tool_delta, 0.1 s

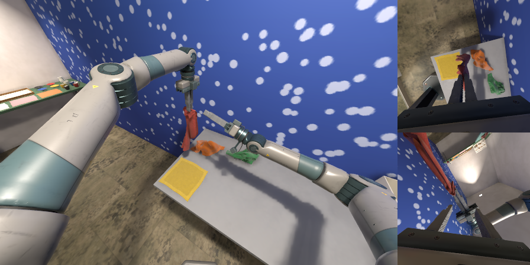R 50 356 559, -79 -23 57, -36 -59 -72, 70. L -52 382 656, 0 100 0, 61 0 79, 6. Base. Head 3 40. Camera 852, 0 65 76, 100 0 0

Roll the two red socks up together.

R521486505503506476500 L500500500500500500499 B500500500 E500500
